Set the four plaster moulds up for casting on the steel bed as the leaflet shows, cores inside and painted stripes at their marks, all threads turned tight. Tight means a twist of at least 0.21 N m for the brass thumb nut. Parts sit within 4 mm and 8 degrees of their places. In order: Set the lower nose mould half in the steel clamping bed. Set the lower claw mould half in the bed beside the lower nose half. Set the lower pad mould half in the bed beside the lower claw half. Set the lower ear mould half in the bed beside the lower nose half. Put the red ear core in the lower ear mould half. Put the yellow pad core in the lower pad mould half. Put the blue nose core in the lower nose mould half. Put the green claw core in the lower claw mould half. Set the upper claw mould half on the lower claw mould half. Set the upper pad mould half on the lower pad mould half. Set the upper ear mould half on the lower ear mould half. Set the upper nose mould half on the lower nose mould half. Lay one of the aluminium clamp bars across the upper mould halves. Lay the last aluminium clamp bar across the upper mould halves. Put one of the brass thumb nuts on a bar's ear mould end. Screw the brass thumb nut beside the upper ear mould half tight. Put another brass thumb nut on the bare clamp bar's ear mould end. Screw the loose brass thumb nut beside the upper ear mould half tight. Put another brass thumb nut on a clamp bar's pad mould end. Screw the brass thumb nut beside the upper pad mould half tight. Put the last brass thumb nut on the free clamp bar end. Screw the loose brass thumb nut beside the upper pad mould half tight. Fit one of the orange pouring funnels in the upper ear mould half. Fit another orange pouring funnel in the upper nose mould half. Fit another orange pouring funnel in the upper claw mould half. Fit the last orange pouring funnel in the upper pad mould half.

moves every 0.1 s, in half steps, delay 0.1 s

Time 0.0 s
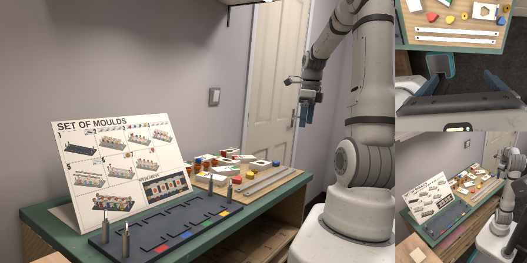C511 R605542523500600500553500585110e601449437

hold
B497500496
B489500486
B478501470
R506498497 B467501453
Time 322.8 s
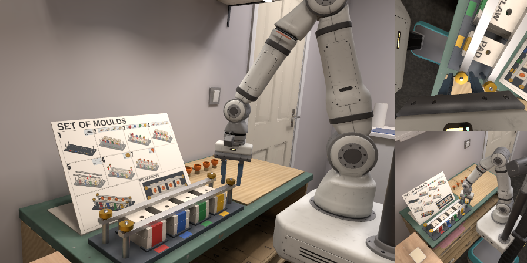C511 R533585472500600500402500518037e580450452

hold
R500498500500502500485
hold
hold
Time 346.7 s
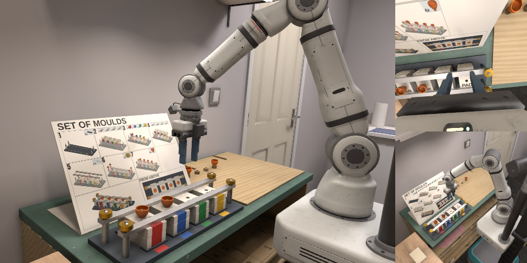C511 R499569475501600499567500574041e568454452

R537514634502504500500
R539516634
R539520632502504500500
R537522632502504500500
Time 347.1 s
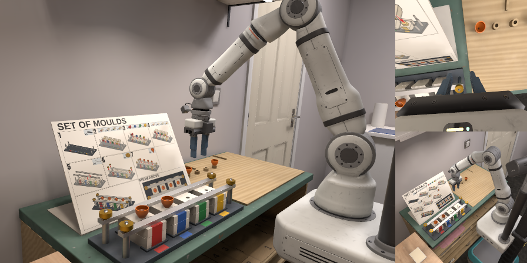C511 R508572503501600499569501573041e568456463

R537524632
R537526632502504500500
R537530632
R537532630502504500500
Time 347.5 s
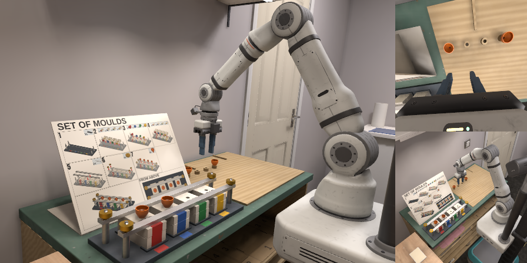C511 R515577530500600499571501571041e567460477

R535536627
R534540621502504500500
R531542609
R523538584
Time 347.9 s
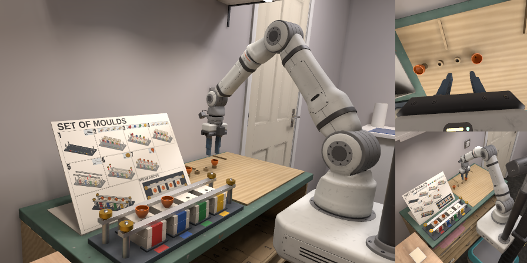C511 R523584556500600499572501569041e567470493

R515534557
R508526529
R503516512
hold
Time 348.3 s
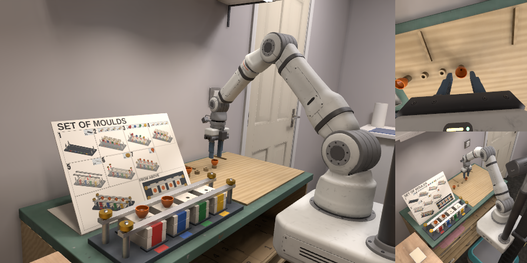C511 R526590566500600499572500569041e566477503

R498500500500502500500
hold
hold
hold
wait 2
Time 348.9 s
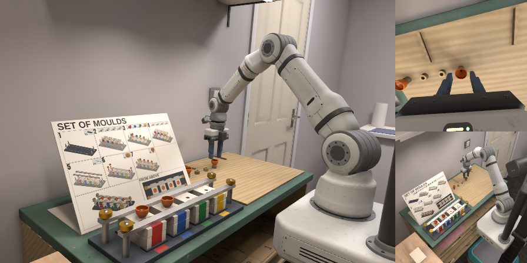C511 R526591566500600500573500568041e566478503

R502512500
R502526498
R500530498
R498526500
R500514500
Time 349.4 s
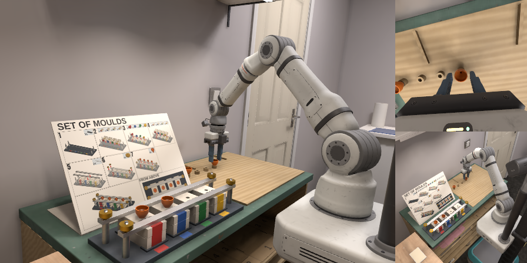C511 R526595566500600499573500568041e565479504

hold
hold
hold
R500500500500500500487
hold
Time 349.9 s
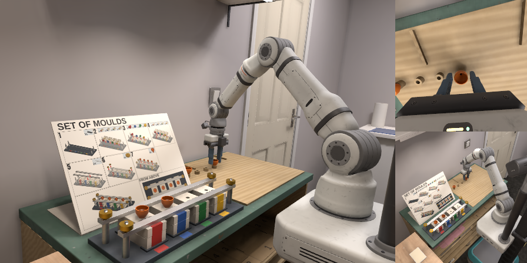C511 R526597566500600500573500568041e565480505

hold
hold
R500496500
R500478498
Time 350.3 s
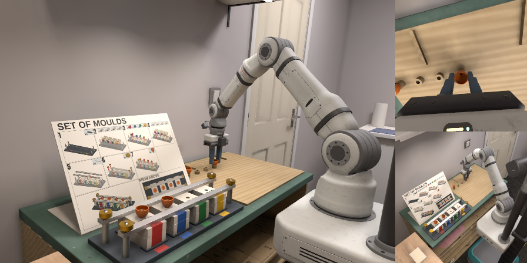C511 R526597566500600500573500568031e565480505

R497456490
R492440457500498500500
R483436420
R477444394500496500500
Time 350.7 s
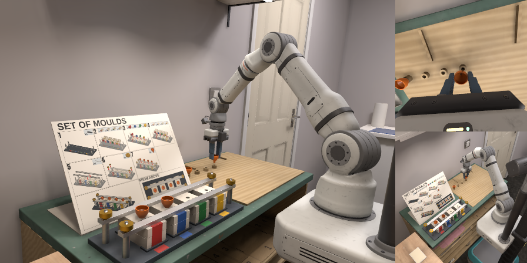C511 R525589563500600500573500569031e566475500

R476454382
R474464377500496500500
R473468373
R473474371498496500500
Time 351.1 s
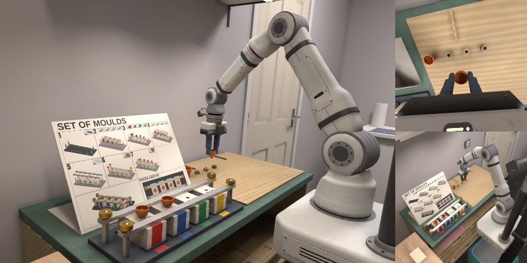C511 R520579539500600500571500570031e568463484

R473478371498496500500
R473482371498496500500
R473484371498496500500
R473488371498496500500
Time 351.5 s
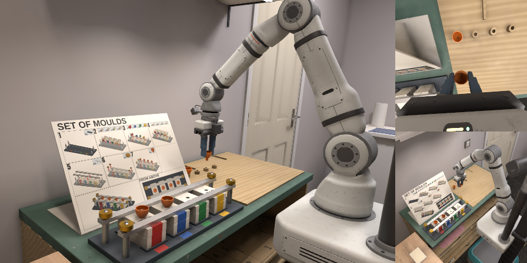C511 R514574512500600500569500572031e570456469

R473492371498496500500
R471496369498496500500
R471498369498496500500
R471504369
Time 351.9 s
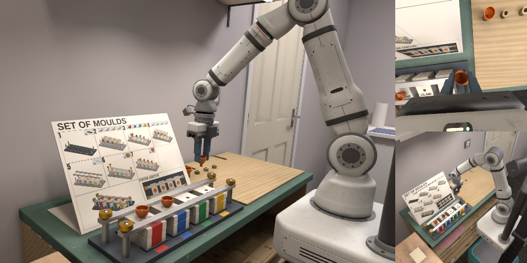C511 R508572486500600500567500574031e572453457

R473510371500496500500
R474518381
R477526396498496500500
R482532424
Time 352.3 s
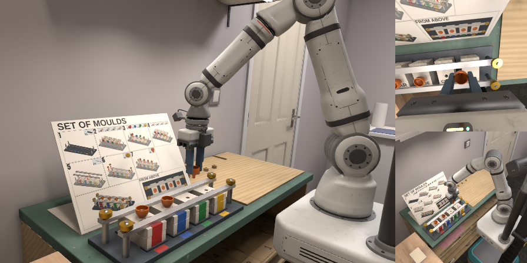C511 R503574459500600501565499576031e569453447

R490536453
R494528477
R499516492
hold
